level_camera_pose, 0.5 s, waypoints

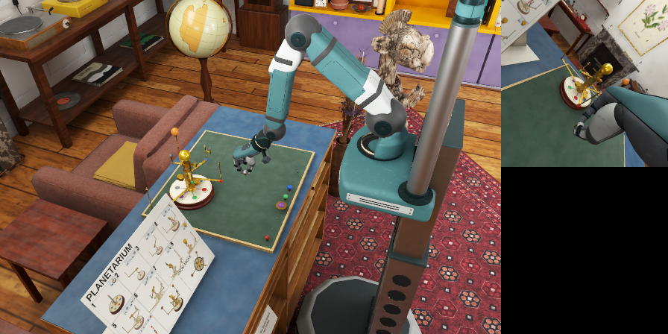R -64 1060 1188, 2 100 6, -96 0 29, 1, tips 15 36 124, 16 59 125, 7 45 63. Base. Camera 1241, -3 66 75, 100 4 0
R484765547502600506404500529001t500500500i500500500m500500500 B500500500

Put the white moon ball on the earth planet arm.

R463748567503600507407500535000t501508497i501493498
